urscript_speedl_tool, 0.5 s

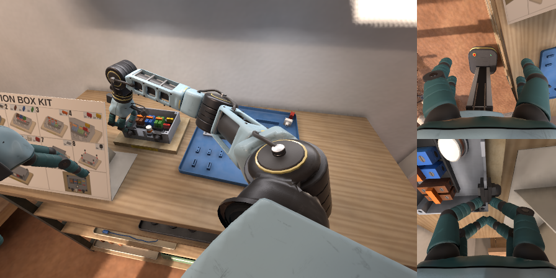R -322 458 526, -33 94 6, -23 -2 -97, 9, tips 19 -12 129, 19 13 129, -19 5 126, -19 -4 126. L -277 277 145, 0 100 0, 51 0 86, 112, tips 19 66 131, 19 -66 131, -19 -66 131, -19 66 131. Base. Head -59 45. Camera 543, 0 71 70, 100 0 0

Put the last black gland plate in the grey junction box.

speedl(in_tool([-0.002, 0.000, 0.002, 0.00, 0.00, 0.00]), a=5) # right
rq_move(255) # right
set_thumb([0.000, -0.032, 0.022]) # right
set_index([0.002, 0.047, 0.046]) # right
set_middle([0.000, 0.037, 0.035]) # right
set_ring([0.000, -0.038, 0.036]) # right
speedl(in_tool([0.000, 0.000, 0.000, 0.00, 0.00, 0.00]), a=5) # left
rq_move(0) # left
set_thumb([0.000, 0.000, 0.000]) # left
set_index([0.000, 0.000, 0.000]) # left
set_middle([0.000, 0.000, 0.000]) # left
set_ring([0.000, 0.000, 0.000]) # left
set_base([0.000, 0.000, 0.000])
set_head([0.00, 0.00])
